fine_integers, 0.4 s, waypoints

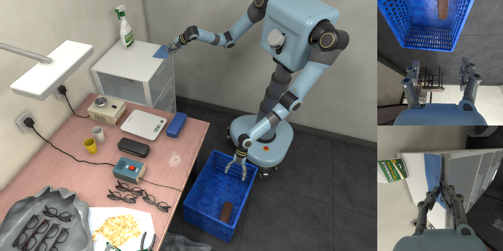R 552 -491 900, 49 -54 -68, -47 50 -73, 2. L 521 312 503, 37 29 -88, -62 78 -1, 88. Camera 1113 885 1840, -30 -59 -75, -89 46 -1
55171,-49146,89967,-9678,24599,-10764,206,52059,31206,50270,-8788,25164,2119,8772

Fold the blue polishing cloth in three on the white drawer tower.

55844,-49894,91126,-10506,26709,-7117,0,52060,31201,50270,-8790,25167,2118,8772
